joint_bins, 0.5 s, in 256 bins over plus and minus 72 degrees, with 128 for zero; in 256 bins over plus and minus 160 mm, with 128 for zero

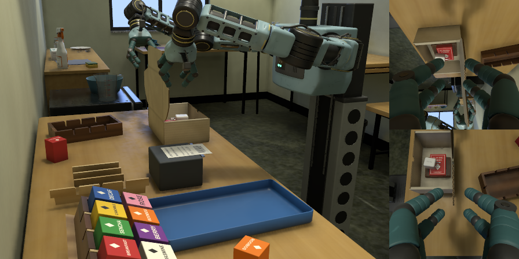R joints 88 26 -52 44 -84 103 -157, 614 -175 1026, 0 58 -81, 100 0 0, 29, tips 19 -23 131, 19 23 131, -19 23 131, -19 -23 131. L joints 97 33 -77 53 -65 96 20, 595 176 1027, -2 -53 -85, 100 -9 3, 29, tips 19 23 131, 19 -22 131, -19 -22 131, -19 22 131. Torso joints 600. Base. Camera 915 1276 1234, -31 -90 -30, -95 32 1

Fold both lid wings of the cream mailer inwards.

128 128 128 128 128 128 128 68 128 128 128 128 128 128 128 128 128 128 128 128 128 127 128 125 128 128 128 69 128 128 128 128 128 128 128 128 128 128 128 128 128 128 128 128
